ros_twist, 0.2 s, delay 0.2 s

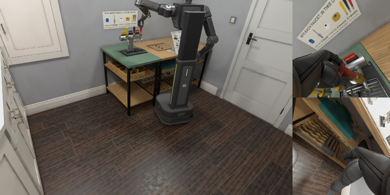R 163 -299 660, -7 -19 -98, 99 13 -10, 81, tips 13 -10 103, 18 89 104, 3 90 105, -11 90 102, -24 88 86. L 572 343 1085, 0 0 -100, -84 -54 0, 26, tips 13 -20 105, 20 -58 105, 5 -59 105, -9 -34 55, -18 -33 50. Base. Camera -1683 953 1515, 80 -26 -55, -28 -96 5

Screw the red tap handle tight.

right_twist: {linear: {x: 0.000, y: 0.000, z: 0.000}, angular: {x: 0.00, y: 0.00, z: 0.00}}
right_gripper: {position: 0.081}
right_thumb: {thumb_x: 0.000, thumb_y: 0.000, thumb_z: 0.000}
right_index: {index_x: 0.000, index_y: 0.000, index_z: 0.000}
right_middle: {middle_x: 0.000, middle_y: 0.000, middle_z: 0.000}
right_ring: {ring_x: 0.000, ring_y: 0.000, ring_z: 0.000}
right_little: {little_x: 0.000, little_y: 0.000, little_z: 0.000}
left_twist: {linear: {x: 0.002, y: 0.000, z: -0.001}, angular: {x: 0.02, y: 0.00, z: -1.87}}
left_gripper: {position: 0.019}
left_thumb: {thumb_x: 0.001, thumb_y: -0.039, thumb_z: -0.009}
left_index: {index_x: 0.001, index_y: 0.023, index_z: -0.004}
left_middle: {middle_x: 0.000, middle_y: -0.006, middle_z: -0.004}
left_ring: {ring_x: 0.000, ring_y: 0.000, ring_z: 0.000}
left_little: {little_x: 0.000, little_y: 0.000, little_z: 0.000}
cmd_vel: {linear: {x: 0.000, y: 0.000}, angular: {z: 0.00}}
